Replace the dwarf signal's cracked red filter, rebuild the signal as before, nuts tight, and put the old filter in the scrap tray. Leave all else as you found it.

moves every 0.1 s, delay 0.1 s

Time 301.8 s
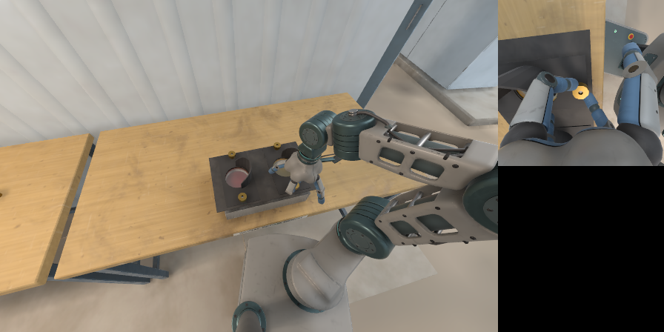C555 R539636325500600500439500421021t500480655i598500656m500520656r402500656e582546273 E507555

R499497500500516499500
R500497500500517500500
R500498499500517500500
R500498499500516500500
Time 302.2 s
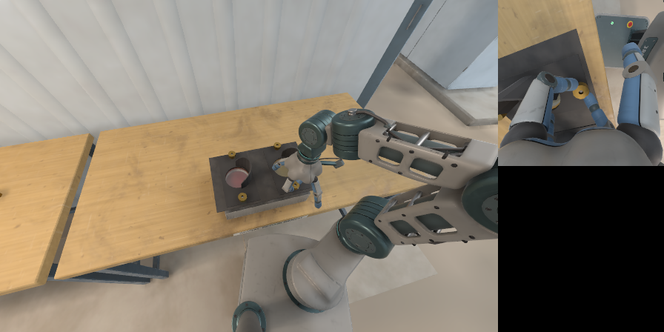C555 R539636325500600500421500439021t500480655i598500656m500519656r402500656e582546274 E507555

R500498499500512500500
R500498499501508500500
R500498499500506500500
R500498500500506500500
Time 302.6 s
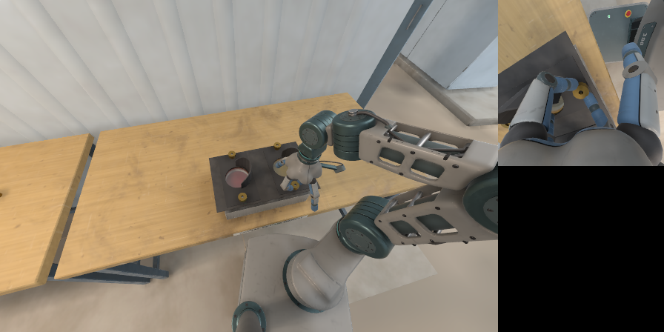C555 R539636325500600500414500450021t500480655i598500656m500519656r402500656e582546273 E507555

R500498500500506500500
R500498499500507500500
R500498499500507499500
R500498499500506499500
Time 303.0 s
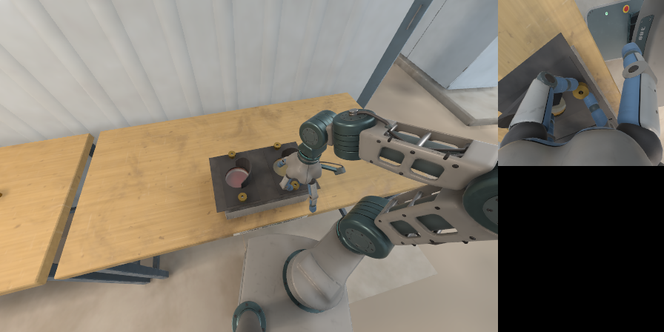C555 R539636325500600500410500457021t500480655i598500656m500520656r402500656e582546273 E507555

R500498500500506500500
R500498500500507500500
R500498500500507500500
R500498500500507500500
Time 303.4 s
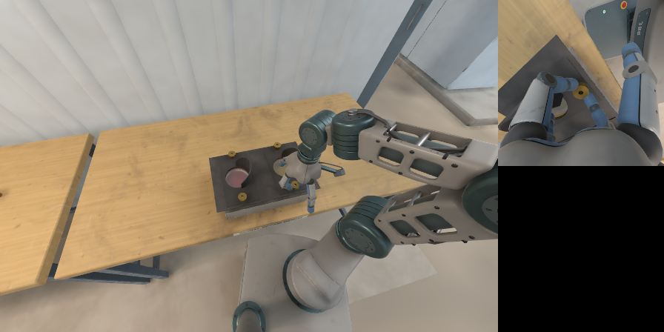C555 R539636325500600499407500464021t500480655i598500656m500520656r402500656e582546274 E507555

R500498500500507500500
R500498499500507500500
R500498499500507500500
R500498500500507500500
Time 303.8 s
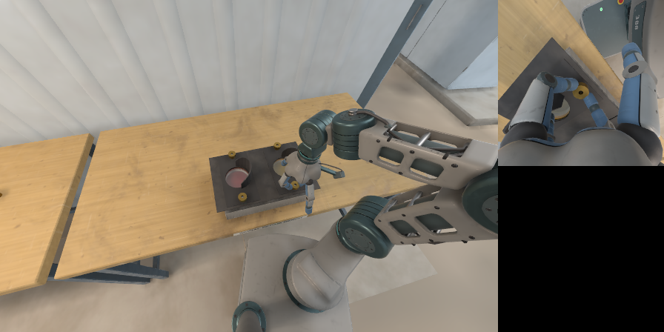C555 R539636325500600499404500471021t500480655i598500656m500520656r402500656e582546273 E507555

R500498500500506500500
R500498500500506500500
hold
hold
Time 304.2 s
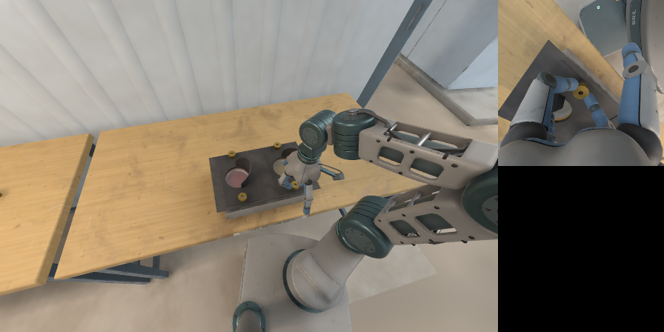C555 R539636325500600499402500478021t500480655i598500656m500520656r402500656e582546273 E507555

Rt500527483m500457465
Rt500512494m500479489
Rt500499500m500501500
Rt500497500m500503500
Rt500496500m500504500
Rt500488501i511500494m500512500r489500494
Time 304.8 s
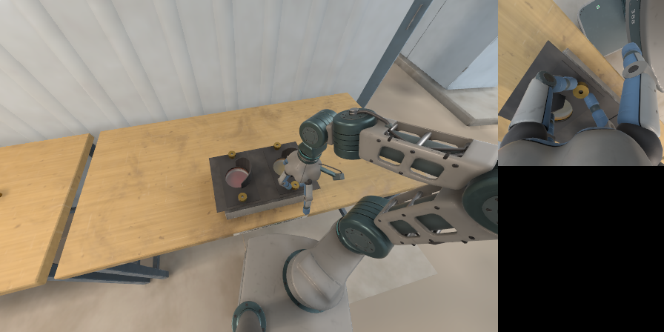C555 R539636325500600499402500479028t500477656i598500656m500523657r402500656e582546273 E507555

Rt500487501i515500491m500512500r483500490
Rt500492501i515500491m500509500r482500489
Ri514500490r484500489
Rt500500501i513500490r488500491
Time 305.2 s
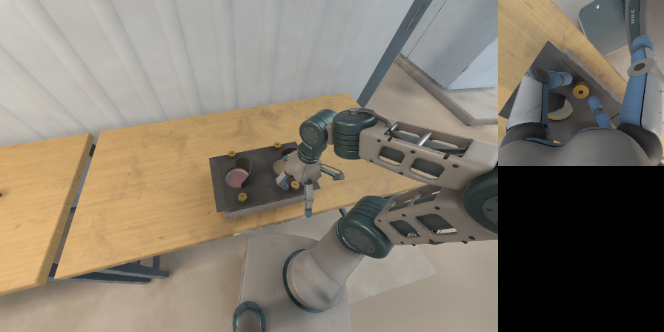C555 R539636325500600499402500479050t500466657i613500647m500534657r384500645e582546273 E507555

Ri510500492
Rr496500496
R500498500i503500497
R499486500
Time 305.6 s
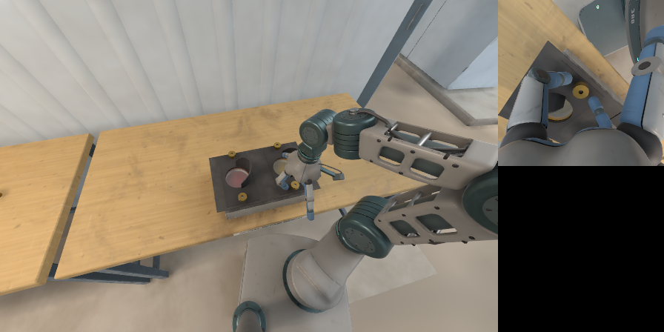C555 R539636325500600499402500479050t500465658i623500639m500534657r377500639e582546273 E507555

R499470502i501500499r499500499
R498460508500501500500
R496458516500503499500
R493467528500504499500
